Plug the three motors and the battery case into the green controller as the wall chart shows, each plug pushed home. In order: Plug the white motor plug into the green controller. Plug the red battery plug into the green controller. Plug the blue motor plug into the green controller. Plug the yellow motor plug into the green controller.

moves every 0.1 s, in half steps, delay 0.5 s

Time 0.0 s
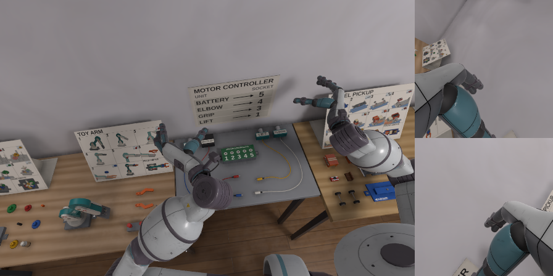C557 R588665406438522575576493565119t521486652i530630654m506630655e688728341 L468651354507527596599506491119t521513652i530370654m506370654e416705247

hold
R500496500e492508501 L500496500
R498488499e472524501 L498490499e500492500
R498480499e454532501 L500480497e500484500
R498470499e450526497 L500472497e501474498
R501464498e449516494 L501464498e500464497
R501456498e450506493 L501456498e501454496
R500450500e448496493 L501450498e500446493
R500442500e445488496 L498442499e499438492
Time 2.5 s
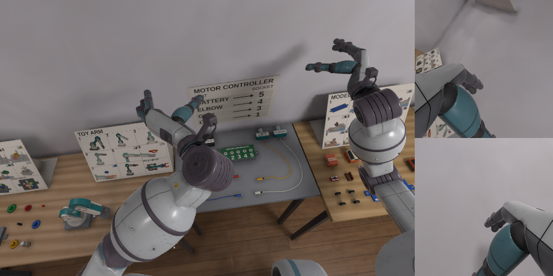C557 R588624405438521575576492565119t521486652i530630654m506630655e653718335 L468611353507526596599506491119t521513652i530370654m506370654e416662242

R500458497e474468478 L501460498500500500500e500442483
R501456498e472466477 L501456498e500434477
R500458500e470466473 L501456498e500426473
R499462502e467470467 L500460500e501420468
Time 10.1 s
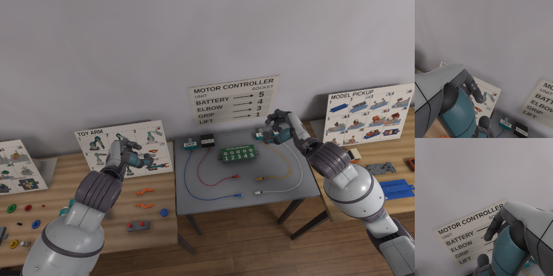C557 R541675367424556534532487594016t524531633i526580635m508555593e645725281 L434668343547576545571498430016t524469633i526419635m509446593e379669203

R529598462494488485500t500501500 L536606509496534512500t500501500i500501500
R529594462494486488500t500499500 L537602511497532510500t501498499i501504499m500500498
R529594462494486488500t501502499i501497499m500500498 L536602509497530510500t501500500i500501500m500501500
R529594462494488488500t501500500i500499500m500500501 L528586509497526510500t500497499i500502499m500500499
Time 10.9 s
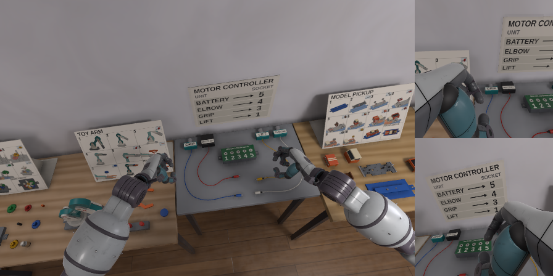C557 R554717349432572514511491599013t524534633i526580635m508555593e673722251 L449714346547587514529500404012t524465633i526421635m509446592e383680207

R488574489494486485500
R481560496494488488500
R481544498494492491500
R490522500
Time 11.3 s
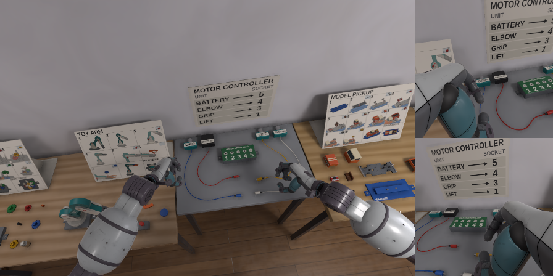C557 R559737341439579505501495600011t524536633i526580635m508555593e682716242 L453725347544589508517500401011t524464633i526420635m509446593e386686212

R497506500500498497500
hold
hold
R488512503
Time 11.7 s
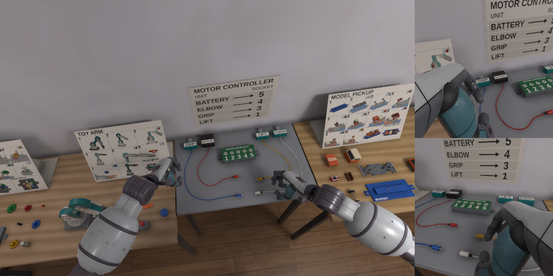C557 R557753338447585496491499600011t524536633i526580635m508555593e681716244 L453725347545589508517500401011t524464633i526420635m509446593e386686212

R472526507
R460540510
R453548512502500501500
R453550512
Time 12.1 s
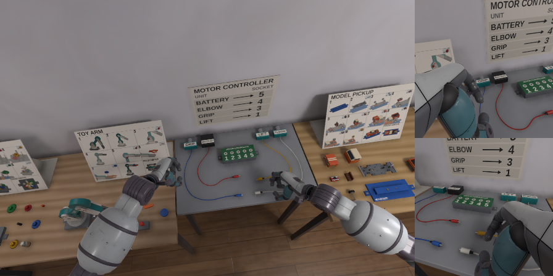C557 R556754338449586495490500599011t524536633i526580635m508555593e680717245 L453725347545589508517500401011t524464633i526420635m509446593e386686212

R458548509
R472542504500500500500
R484536501e486510499
R494526501
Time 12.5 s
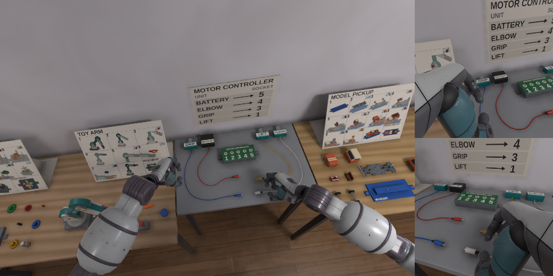C557 R550761340448585494490500599011t524536633i526580635m508555593e674722246 L453725347544589508517500401011t524464633i526420635m509446593e386686212

R497518500
hold
hold
Rt499499502
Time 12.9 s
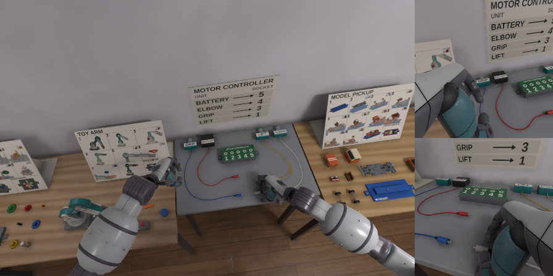C557 R542771341448585494489500599011t524536633i526580635m508555593e665729246 L453725347545589508517500401011t524464633i526420635m509446593e386686212

hold
Rt499500502i500499501
R498508499t499503501i500496500
R498506499
